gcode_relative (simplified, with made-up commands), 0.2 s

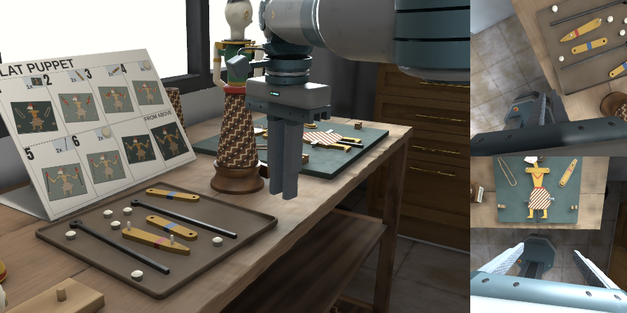R 416 -110 286, 0 0 -100, 0 -100 0, 128. L 364 483 95, 0 -1 -100, 99 -14 0, 17. Base. Camera -17 1044 365, 62 -72 -31, -76 -65 0

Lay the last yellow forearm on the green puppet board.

T1 G91 G1 X-0.3 Y0.0 Z0.1
M100 (base) -0.6 27.0 -0.1
